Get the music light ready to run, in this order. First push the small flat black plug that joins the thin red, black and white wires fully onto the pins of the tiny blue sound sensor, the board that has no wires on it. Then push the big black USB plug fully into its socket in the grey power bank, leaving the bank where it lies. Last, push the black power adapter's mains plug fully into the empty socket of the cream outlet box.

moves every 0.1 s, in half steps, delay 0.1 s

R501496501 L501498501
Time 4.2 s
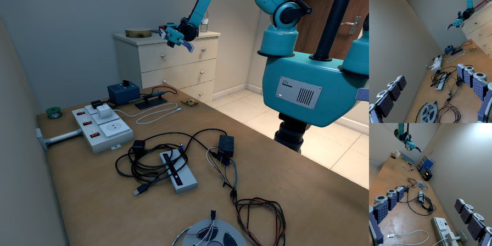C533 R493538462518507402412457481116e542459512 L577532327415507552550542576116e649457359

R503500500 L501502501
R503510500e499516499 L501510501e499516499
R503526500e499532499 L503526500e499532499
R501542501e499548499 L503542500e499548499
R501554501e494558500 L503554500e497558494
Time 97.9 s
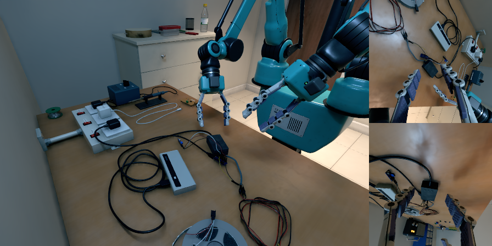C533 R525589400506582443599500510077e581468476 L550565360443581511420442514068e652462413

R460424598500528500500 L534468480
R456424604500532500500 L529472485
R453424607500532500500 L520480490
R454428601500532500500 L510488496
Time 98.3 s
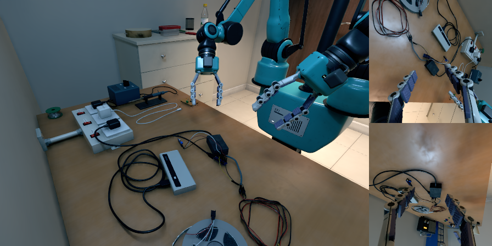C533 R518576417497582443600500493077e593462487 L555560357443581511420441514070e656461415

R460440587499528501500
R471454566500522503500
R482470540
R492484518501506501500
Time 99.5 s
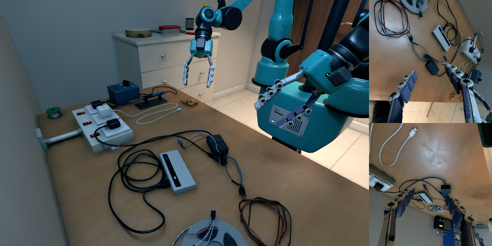C533 R512567430488582444598500479077e602460493 L555560357443581511420442514070e656461416

hold
hold
hold
hold
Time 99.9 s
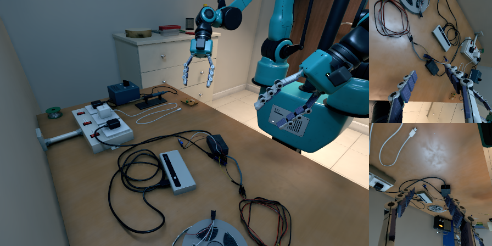C533 R512567430488582444598500479077e602460493 L555560357443581511420442514070e656461416

done
